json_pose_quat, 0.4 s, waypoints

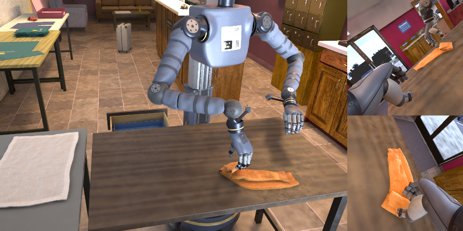R 492 -233 199, -30 -8 -95, 92 24 -31, 39, tips 15 20 125, 21 74 125, 4 74 126, -13 74 121, -27 76 109. L 456 112 219, 42 -34 -84, -65 53 -54, 36, tips 15 -21 124, 21 -72 125, 4 -72 125, -13 -73 122, -27 -75 109. Base. Camera 1184 -951 885, -76 46 -46, 50 86 2
{"right": {"position": [0.492, -0.233, 0.199], "rotation": [0.093, -0.605, -0.781, 0.125], "gripper": 0.039, "thumb": [0.015, 0.020, 0.125], "index": [0.021, 0.074, 0.125], "middle": [0.004, 0.074, 0.126], "ring": [-0.013, 0.074, 0.121], "little": [-0.027, 0.076, 0.109]}, "left": {"position": [0.456, 0.112, 0.219], "rotation": [0.120, -0.411, 0.867, -0.255], "gripper": 0.036, "thumb": [0.015, -0.021, 0.124], "index": [0.021, -0.072, 0.125], "middle": [0.004, -0.072, 0.125], "ring": [-0.013, -0.073, 0.122], "little": [-0.027, -0.075, 0.109]}, "base": [0.000, 0.000, 0.000]}

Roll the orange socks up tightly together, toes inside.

{"right": {"position": [0.478, -0.234, 0.203], "rotation": [-0.003, -0.632, -0.775, 0.003], "gripper": 0.038, "index": [0.021, 0.073, 0.125]}, "left": {"position": [0.457, 0.113, 0.219], "middle": [0.004, -0.073, 0.125]}}
